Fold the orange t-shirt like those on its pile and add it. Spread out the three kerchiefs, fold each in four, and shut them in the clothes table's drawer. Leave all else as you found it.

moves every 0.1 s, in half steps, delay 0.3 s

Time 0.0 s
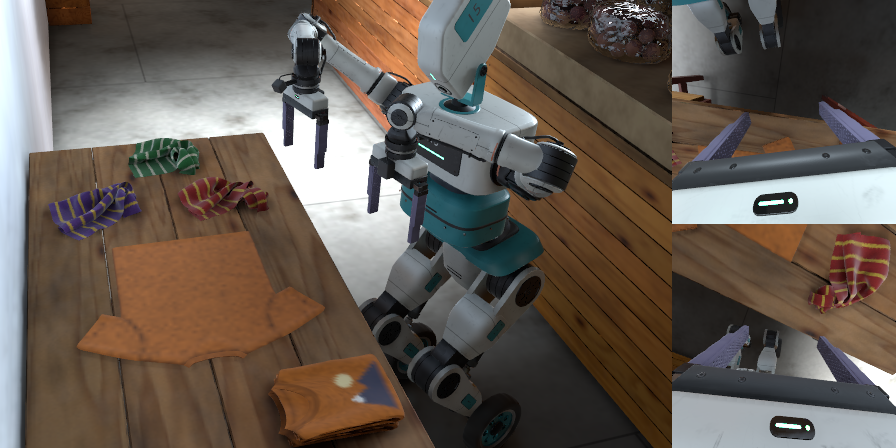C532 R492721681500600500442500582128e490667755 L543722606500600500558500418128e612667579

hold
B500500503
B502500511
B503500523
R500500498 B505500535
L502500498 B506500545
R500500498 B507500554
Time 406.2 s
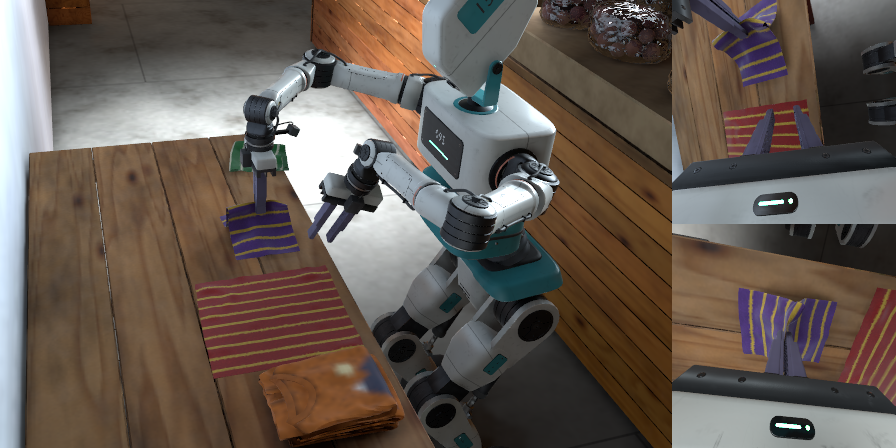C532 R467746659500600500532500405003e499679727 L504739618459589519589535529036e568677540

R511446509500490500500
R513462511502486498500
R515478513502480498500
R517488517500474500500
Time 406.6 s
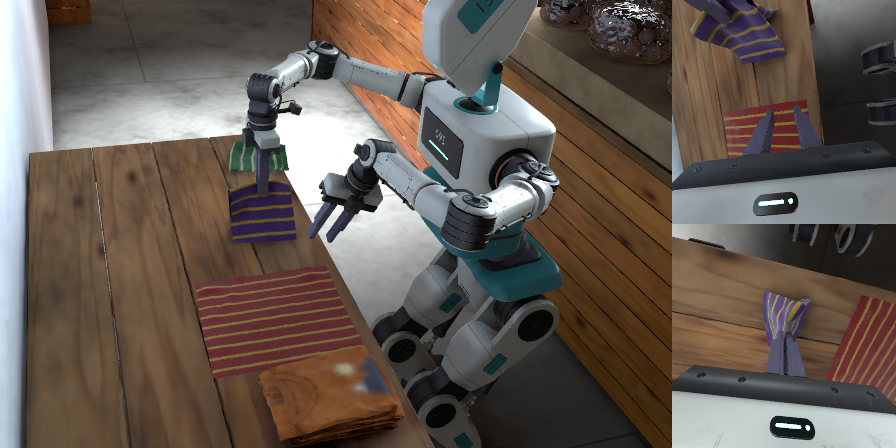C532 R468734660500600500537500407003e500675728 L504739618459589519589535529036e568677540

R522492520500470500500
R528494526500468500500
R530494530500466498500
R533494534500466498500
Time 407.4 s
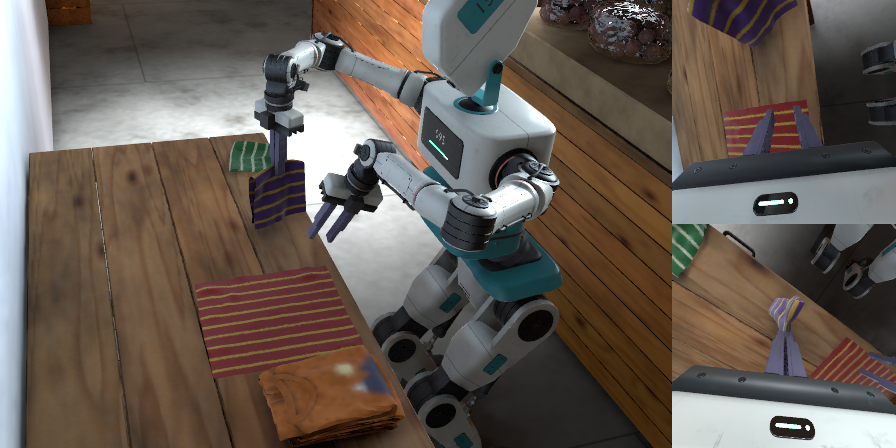C532 R479727670500600500573500432003e504673741 L504739618459589519589535529036e568677540

R537498533502466498500
R537500531502468498500
R537500531500468500500
R537502533500468500500
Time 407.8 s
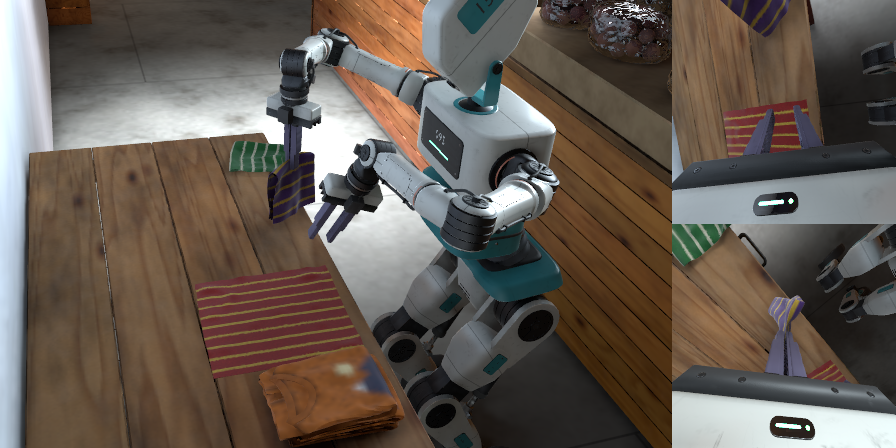C532 R487726678500600499588500452003e507674750 L504739618459589519589535529036e568677540

R539502533500466498500
R541504533500466498500
R543508535502468500500
R541508533502468500500
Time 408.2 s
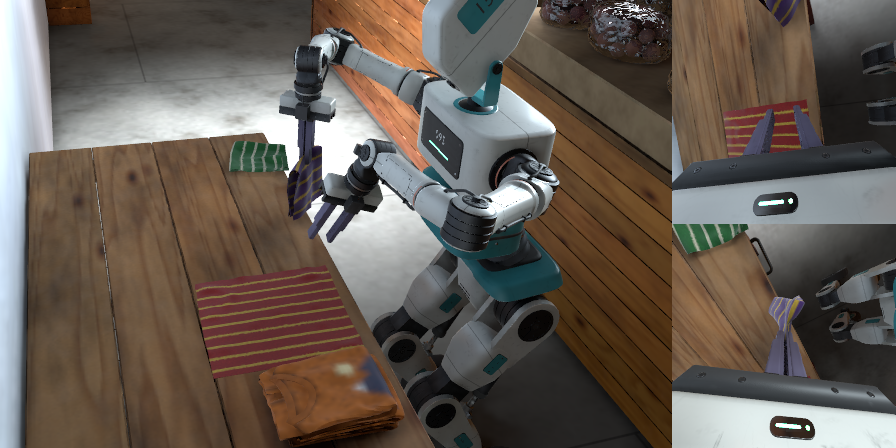C532 R494726684500600500596500472003e510676756 L504739618459589519589535529036e568677540

R536508529500466498500
R532510526500466498500
R528512522500468498500
R521514516502474498500
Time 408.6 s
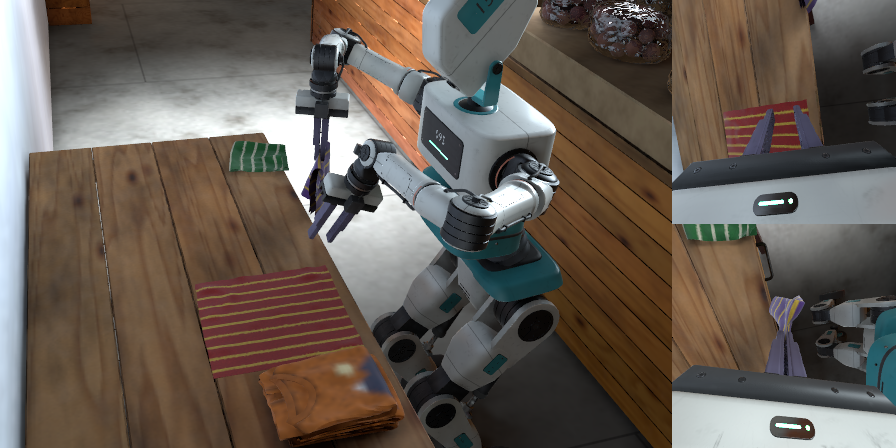C532 R504728692500600500600500501003e516679765 L504739618459589519589535529036e568677540

R515516511502480496500
R513522507502486494500e507504509
R512530505502492494500
R510536503502496494500
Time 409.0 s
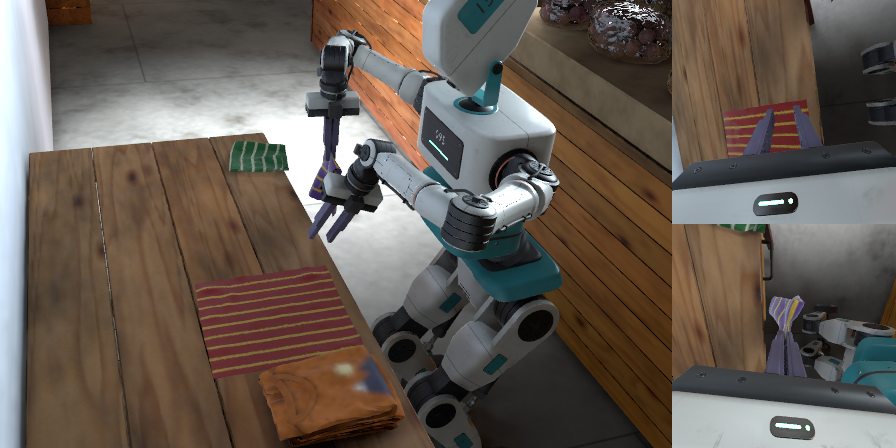C532 R510731697501600500597499523003e519681769 L504739618459589519589535529036e568677540

R508542503502496494500
R508546501502494494500
R506546500502494496500
R504530500
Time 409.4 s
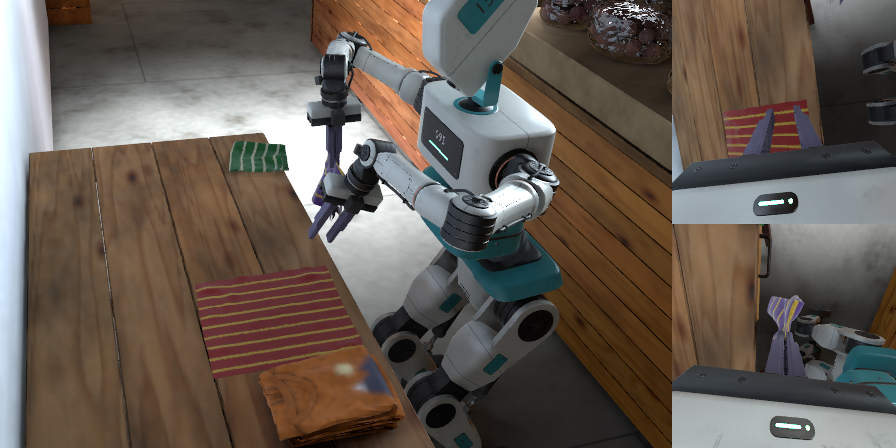C532 R512738698506600502596494528003e519684770 L504739618459589519589535529036e568677540

hold
hold
hold
hold
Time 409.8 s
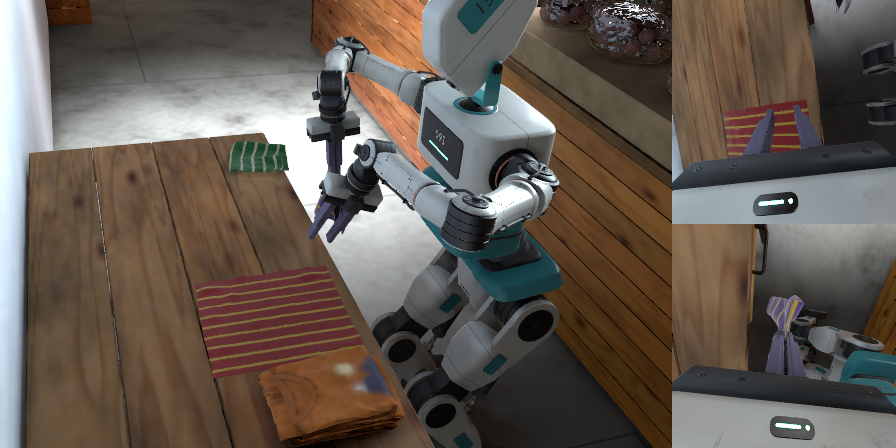C532 R513745698508600503595491531003e519686770 L504739618459589519589535529036e568677540

hold
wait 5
R488508495501500492500
R475514492505500486500
R471518490505500484500
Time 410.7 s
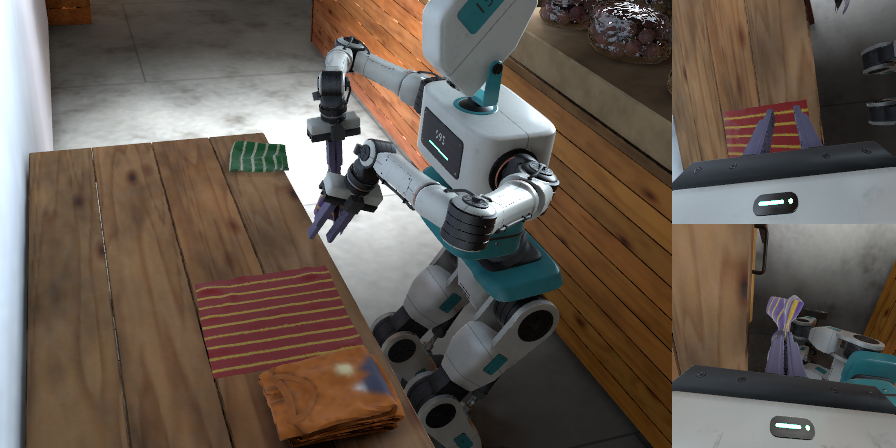C532 R513745698508600503595491531003e519686770 L504739618459589519589535529036e568677540

R471516488505500486500
R471514490505500486500
R471514490505500486500
R469514490505500486500
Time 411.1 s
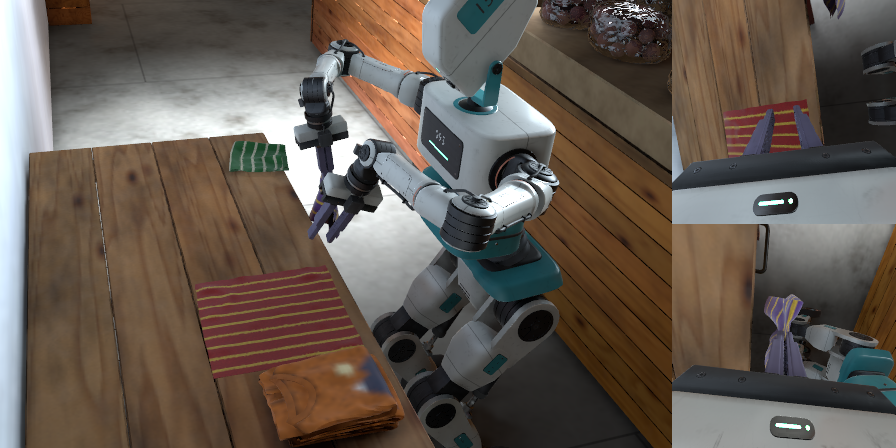C532 R507749696520598506593479530003e513687764 L504739618459589519589535529036e568677540

R469512490505500486500
R469512488503500488500e479502468
R469512488503500490500e479498464
R467512491503500490500
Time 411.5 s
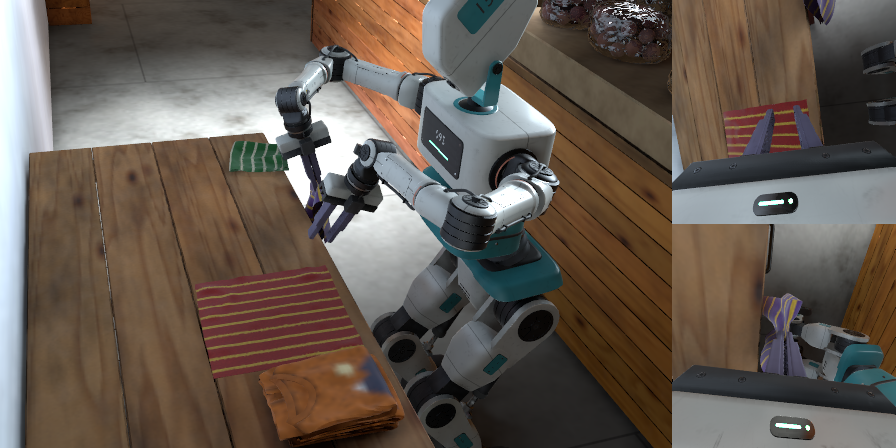C532 R502751694530595510590468529003e509689758 L504739618459589519589535529036e568677540

R465510491503500492500
R467510489503500492500
R467510489503500492500
R467510489503500492500e485496459
